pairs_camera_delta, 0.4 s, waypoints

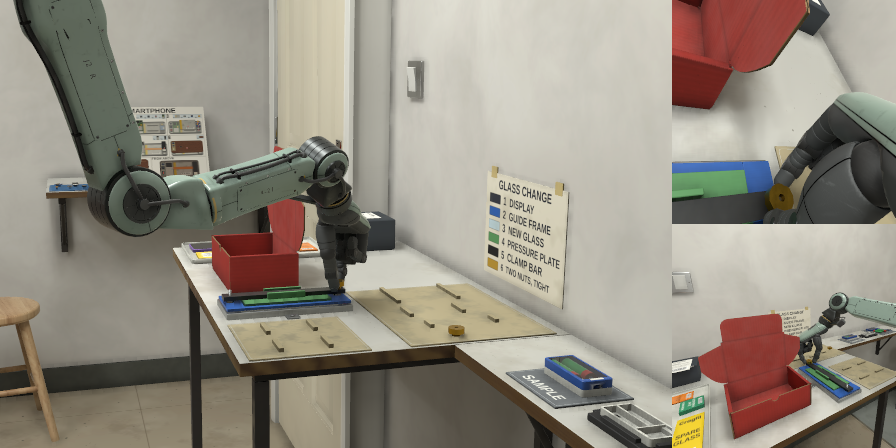R 1 101 1668, -1 98 17, 36 -16 92, 11, tips 16 35 148, 21 75 150, 9 54 76, -13 52 67. Camera 1288, 1 -98 -18

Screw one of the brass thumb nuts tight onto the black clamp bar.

position x=+2 y=+0 z=-2 rotation rx=+0.3 ry=-15.5 rz=-2.5 grip=+4 thumb thumb_x=-2 thumb_y=-3 thumb_z=+0 index index_x=-1 index_y=+3 index_z=+0 middle middle_x=+0 middle_y=+0 middle_z=+0 ring ring_x=+0 ring_y=+0 ring_z=+0
